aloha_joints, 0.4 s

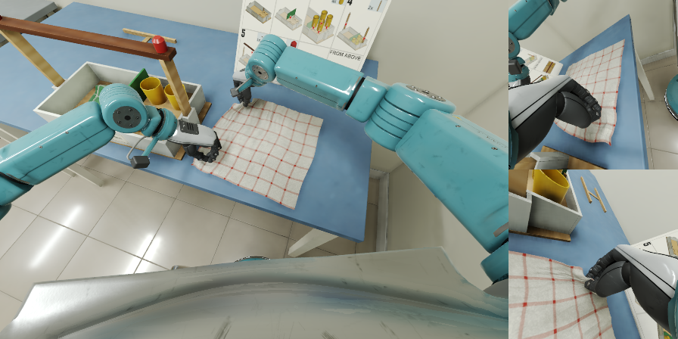R joints 75 11 -74 67 45 -59 34, 633 -14 36, -1 -1 -100, 92 39 -1, 0, tips 15 42 123, 21 55 125, 4 54 124. L joints 58 44 -63 112 74 -62 -20, 431 97 40, 0 0 -100, -22 98 0, 0, tips 15 -44 121, 21 -53 124, 4 -52 124. Torso joints 278. Base. Camera 144 -5 494, 47 -4 -88, -8 -100 0
[1.008, 0.760, -1.094, 1.959, 1.297, -1.087, -0.341, 0.00, 0.015, -0.044, 0.121, 0.021, -0.053, 0.124, 0.004, -0.052, 0.124, 1.310, 0.194, -1.294, 1.164, 0.780, -1.035, 0.601, 0.00, 0.015, 0.042, 0.123, 0.021, 0.055, 0.125, 0.004, 0.054, 0.124, 0.278, 0.000, 0.000, 0.000]

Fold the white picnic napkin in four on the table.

[1.020, 0.750, -1.093, 1.970, 1.306, -1.104, -0.336, 0.00, 0.015, -0.045, 0.123, 0.021, -0.048, 0.124, 0.004, -0.049, 0.125, 1.317, 0.215, -1.287, 1.193, 0.800, -1.048, 0.580, 0.01, 0.016, 0.052, 0.119, 0.021, 0.047, 0.121, 0.004, 0.051, 0.123, 0.278, 0.000, 0.000, 0.000]
